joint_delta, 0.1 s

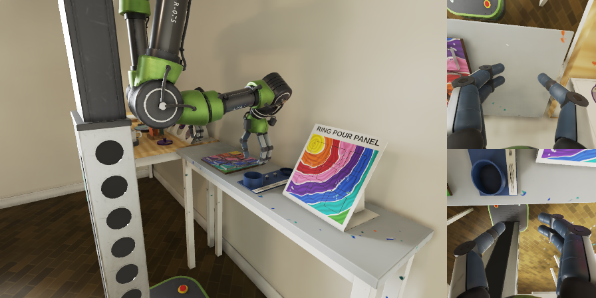R joints 4 -22 122 41 -102 91, 313 -165 154, 0 0 -100, 6 -100 0, 55, tips 0 -37 145, 12 36 147, -12 36 147. L joints 22 -7 98 -38 -76 -109, 392 419 87, 0 0 -100, 2 100 0, 55, tips 0 36 145, 12 -36 146, -12 -35 147. Torso joints 827. Base. Camera -198 -737 420, 53 79 -30, 83 -56 0

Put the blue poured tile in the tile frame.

done
